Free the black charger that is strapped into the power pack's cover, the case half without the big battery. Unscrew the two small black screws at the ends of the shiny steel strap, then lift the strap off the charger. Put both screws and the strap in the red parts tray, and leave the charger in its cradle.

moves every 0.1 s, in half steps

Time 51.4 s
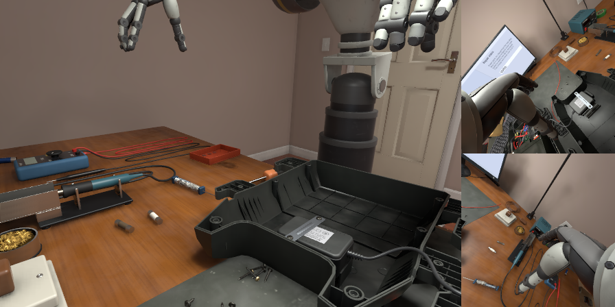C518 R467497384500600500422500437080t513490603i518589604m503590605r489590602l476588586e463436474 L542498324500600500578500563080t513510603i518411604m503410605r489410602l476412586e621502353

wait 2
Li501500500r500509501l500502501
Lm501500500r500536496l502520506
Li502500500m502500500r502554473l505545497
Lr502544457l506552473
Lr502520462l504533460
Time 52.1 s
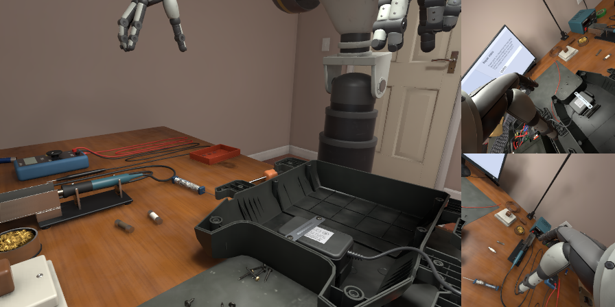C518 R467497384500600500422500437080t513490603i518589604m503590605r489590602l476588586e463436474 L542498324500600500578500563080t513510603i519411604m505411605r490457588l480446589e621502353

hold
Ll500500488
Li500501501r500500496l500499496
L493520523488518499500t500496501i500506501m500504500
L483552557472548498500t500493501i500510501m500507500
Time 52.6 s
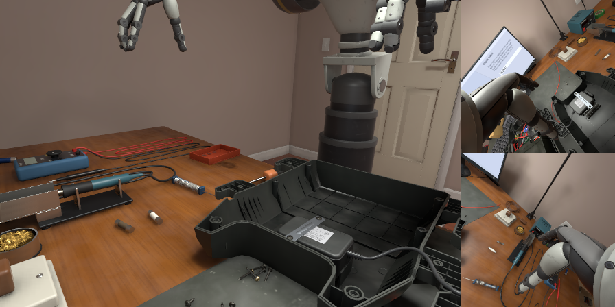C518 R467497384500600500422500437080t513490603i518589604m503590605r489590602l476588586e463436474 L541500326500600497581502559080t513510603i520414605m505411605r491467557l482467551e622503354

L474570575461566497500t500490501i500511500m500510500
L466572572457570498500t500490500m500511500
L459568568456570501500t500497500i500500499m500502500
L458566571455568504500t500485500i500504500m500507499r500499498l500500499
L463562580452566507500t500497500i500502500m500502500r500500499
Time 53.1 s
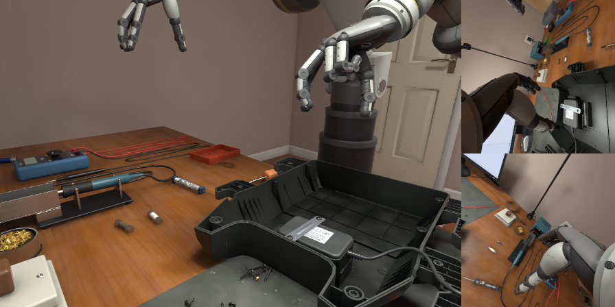C518 R467497384500600500422500437080t513490603i518589604m503590605r489590602l476588586e463436474 L531518344487591460599512496061t513497605i520424605m505422605r491466556l482467550e634506362

L465558590450564511500i500501500m500502500
L473556601450562515500t501483498i500510499m500509499r500500499
L483552617450558520500t500501500i500501500m500502500r500500501l500500501
L500546626451552523500
L519540633457544525500r500500501
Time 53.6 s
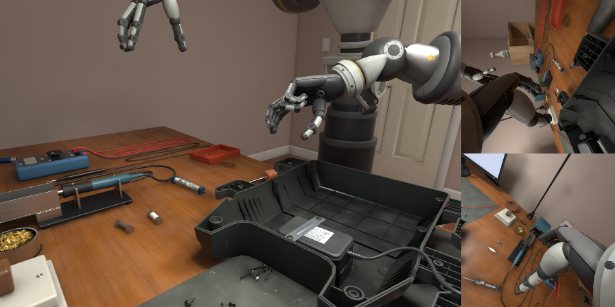C518 R467497384500600500422500437080t513490603i518589604m503590605r489590602l476588586e463436474 L525532373447561441579509439049t513490605i520429605m505428605r492467555l482467550e642509372

L538536630462536527500
L554534627465530528500t500501500
L552542613465524528500
L532554595467520529500
L510562564476516520500
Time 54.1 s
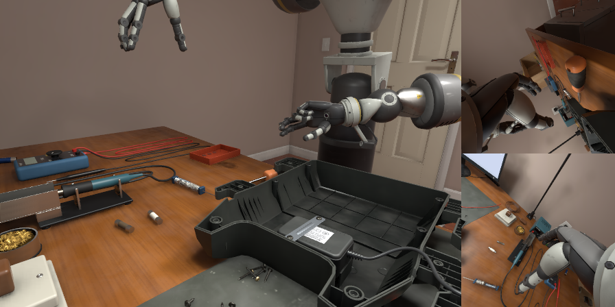C518 R467497385500600500422500437080t513490603i518589604m503590605r489590602l476588586e463436474 L535542405420524444558502418054t513494605i520427605m505427605r492466556l482467550e658510405

L492562521489508510500
L489544496
L493518494
hold
L500500500
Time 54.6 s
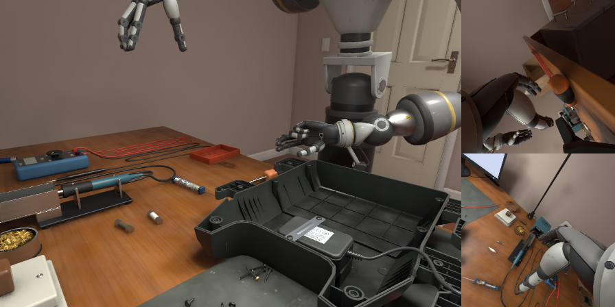C518 R467497385500600500422500437080t513490603i518589604m503590605r489590602l476588586e463436474 L534551407418517446555500416054t513494605i520427605m505427605r492466556l482467550e655513412

hold
L496510495
L491526491
L488536488
L486538489
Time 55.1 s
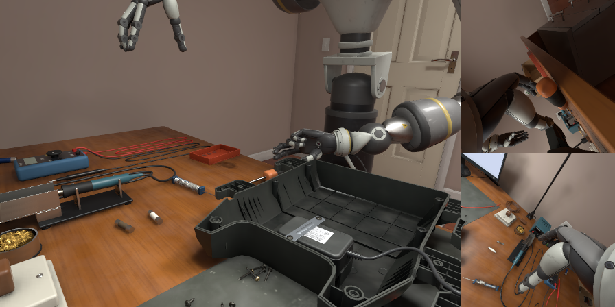C518 R467497385500600500422500437080t513490603i518589604m503590605r489590602l476588586e463436474 L532557406418517446555500416054t513494605i520427605m505427605r492466556l482467550e652515412

L488538488
L489534492
L493526494
L496518497
L498510501
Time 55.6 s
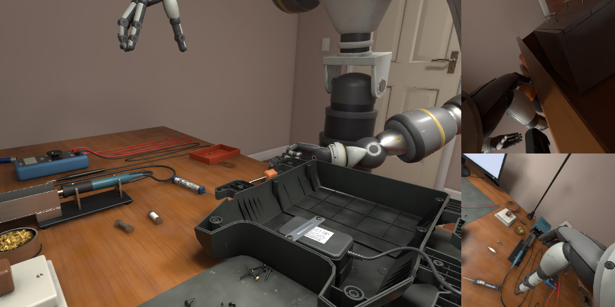C518 R467497385500600500422500437080t513490603i518589604m503590605r489590602l476588586e463436474 L530564404418517446555500416054t513494605i520427605m505427605r492466556l482467550e647518414

L498504501
hold
Li501499500
hold
L500504500
L500508500
L502508499i502499500
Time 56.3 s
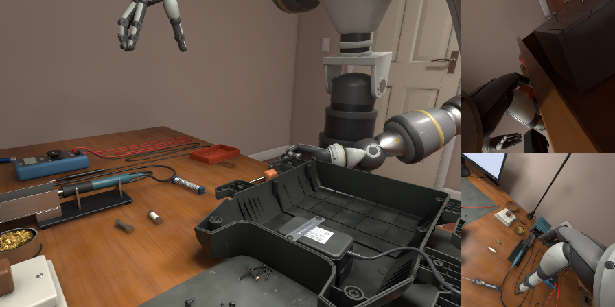C518 R467497385500600500422500437080t513490603i518589604m503590605r489590602l476588586e463436474 L529565404417517446555501416054t513494605i518428605m505427605r492466556l482467550e646518414

L501508497
hold
Li504498500
Li504499500
L497502499t500497500i503502500m500503500
L495494498t500494500i502503500r500500499l501500499
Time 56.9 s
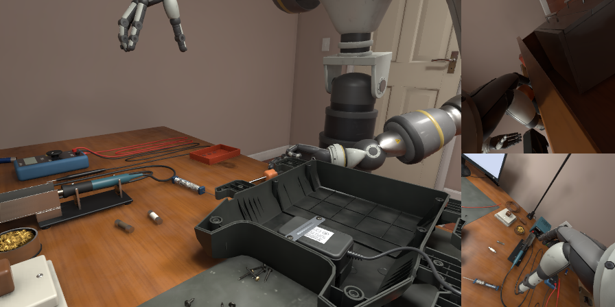C518 R467497385500600500422500437080t513490603i518589604m503590605r489590602l476588586e463436474 L529564404417517446555501416052t513493605i519428605m505428605r492466556l482467550e646518414

L491494495t500488499i501506500m500506499r500500498l501500498
L488498493t501480497i500510499m500510498r500500497
L488500494t501478496i500513499m500512498l501500498
Lt500506500i501499500m500500501r500500502l500500501
Lt499514502r500500502
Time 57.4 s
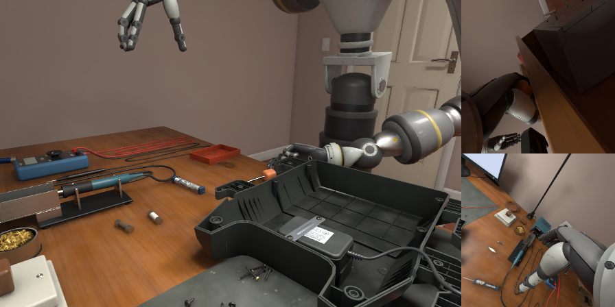C518 R467497385500600500422500437080t513490603i518589604m503590605r489590602l476588586e463436474 L527564403418517446555500416030t513480603i520437605m505437604r492467554l482467549e645519412

Lt499503501i500499500m500499501
Lt500490499i500506500m500505500r500499499l500500499
Lt501480496i499510499m500509498r500500497l500500498
Lt502479494i499511498m500510497l501500498
Lt501486496m500507498r500500498l501500498
Lt501489497i500507499r500500498l501499498
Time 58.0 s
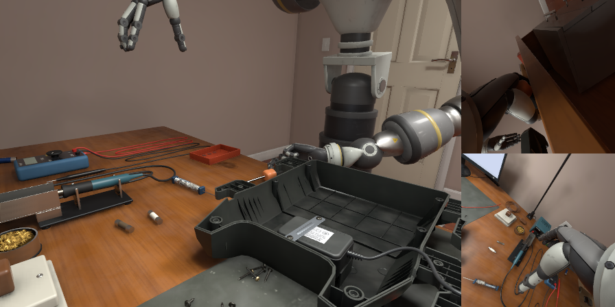C518 R467497385500600500422500437080t513490603i518589604m503590605r489590602l476588586e463436474 L527564403418518446555500416023t513476603i519441605m505440604r492466552l483467547e645519412

Lr500500498l500500498
Lr500500498l500500498
Lt501488497i499507499r500500498l500500498
hold
Lt501486496i499508498m500507498r500499498l500499498
L500496500
L502478504
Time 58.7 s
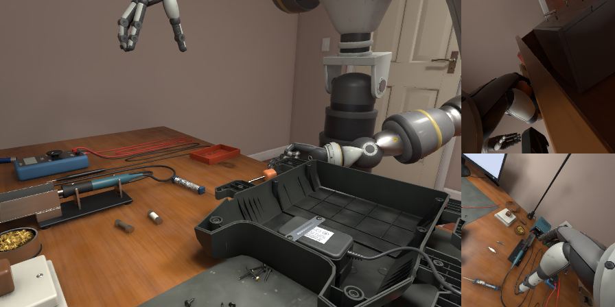C518 R467497385500600500422500437080t513490603i518589604m503590605r489590602l476588586e463436474 L527563403418518446555500416022t513476604i520441605m506440604r492466548l482466543e645519412

L502454508
L503426512t501487496r500499499l500499500
L503408505504496498500t501486496
L495402476519488493500t501484495i499509498m499508498
L488406442534478488500t501481494i499510498m499509498r499499499
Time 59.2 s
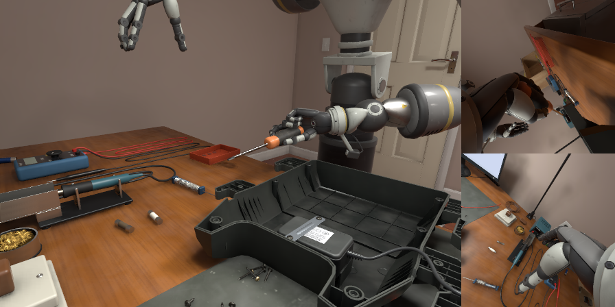C518 R467497385500600500422500437080t513490603i518589604m503590605r489590602l476588586e463436474 L527544402421523444558504419022t513476604i520441605m506440605r492465547l482465543e651515402

L477420415544472486500t501480493m499510497e481496418
L470436404550470483500i499511497e461504423
L456444399549470486500e441508422
L450448395547468487500e427508426
L460450393549466486500e429502434
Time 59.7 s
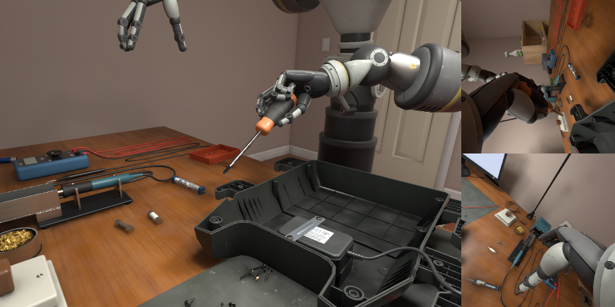C518 R467497384500600500422500437080t513490603i518589604m503590605r489590602l476588586e463436474 L517526374445562444582526449022t512476604i520442605m505441605r491464547l482465543e639515381

L476450398550466485500e438496443
L495450411550464485500
L510454424550462485500
L523460436549460488500
L528464442549460488500
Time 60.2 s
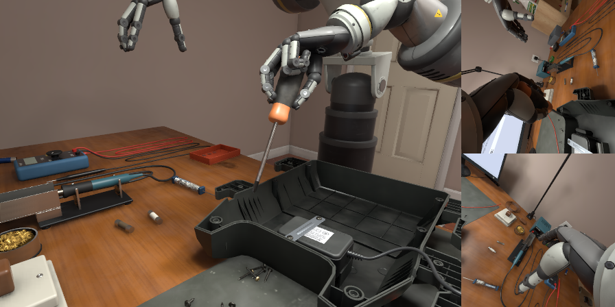C518 R467497385500600500422500437080t513490603i518589604m503590605r489590602l476588586e463436474 L519516354470588463595528489022t512476604i520442605m505441605r491464547l482465543e626514369

L524468444549458486500
L519470442546458485500
L515472438546456485500
L511476435542458486500
L509498445534464488500t503480493m500510497
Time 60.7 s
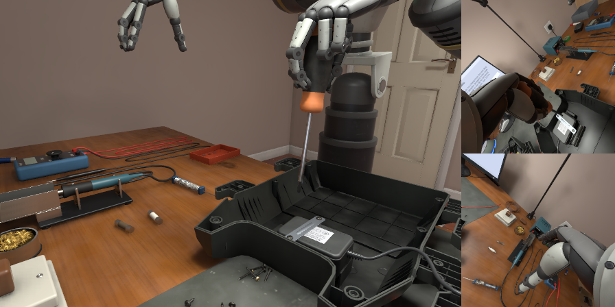C518 R467497384500600500422500437080t513490603i518589604m503590605r489590602l476588586e463436474 L525508338491600501591508540022t512476604i520442605m505441605r491464547l482465543e613511362

L508520461524474491500
L504534480513486496500
L501536493
L500524500
hold
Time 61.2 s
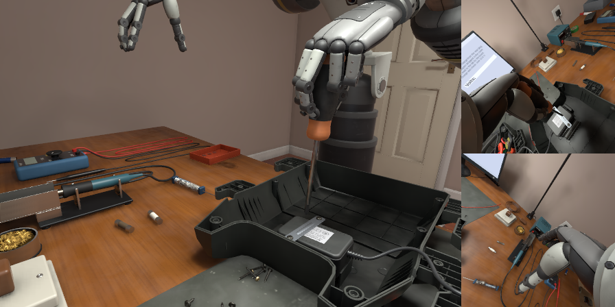C518 R467497384500600500422500437080t513490603i518589604m503590605r489590602l476588586e463436474 L525516334494599509587501548022t513476604i520442605m505441605r491464547l482465543e612512363

hold
hold
Le512488483
Le532466460
Le543446446
Le542438444
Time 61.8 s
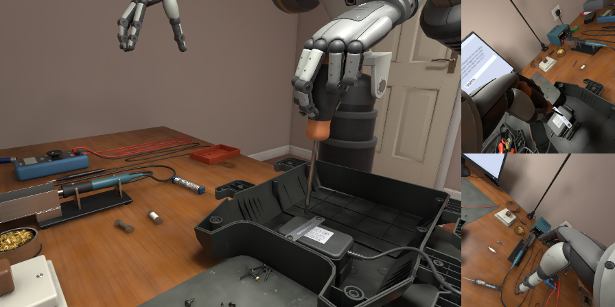C518 R467497384500600500422500437080t513490603i518589604m503590605r489590602l476588586e463436474 L525516334494599509588501548022t513476604i520442605m505441605r491464547l482465543e618506356

Le537436447
Le531434450
Le525432455
L500498500e520432459
Le514434464
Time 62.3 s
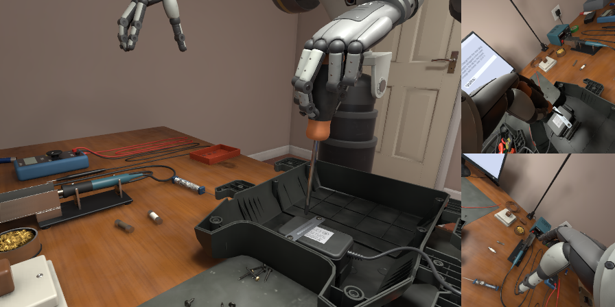C518 R467497384500600500422500437080t513490603i518589604m503590605r489590602l476588586e463436474 L525516334494599509588501548022t513476604i520442605m505441605r491464547l482465543e626488343

Le510438469
Le507442472
Le504446476
Le501448479
Le499452483
